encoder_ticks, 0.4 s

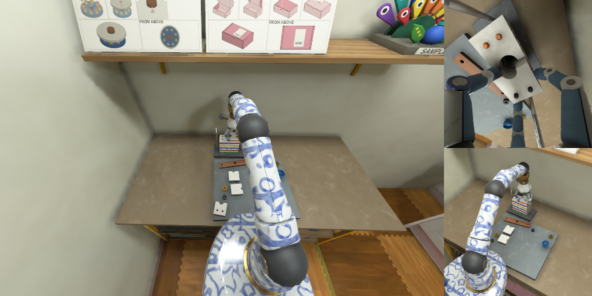R joints -14 55 -11 57 7 69 65, 665 84 147, 1 -5 -100, 51 -86 5, 64, tips 0 -42 147, 33 18 146, -35 20 146. Torso joints 575. Base. Camera 18 152 776, 66 1 -75, 1 -100 0
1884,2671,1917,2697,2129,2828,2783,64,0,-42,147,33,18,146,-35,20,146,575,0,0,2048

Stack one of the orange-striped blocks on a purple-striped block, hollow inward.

1884,2672,1917,2699,2130,2824,2783,67,0,-44,146,35,19,146,-36,20,147,574,0,0,2048
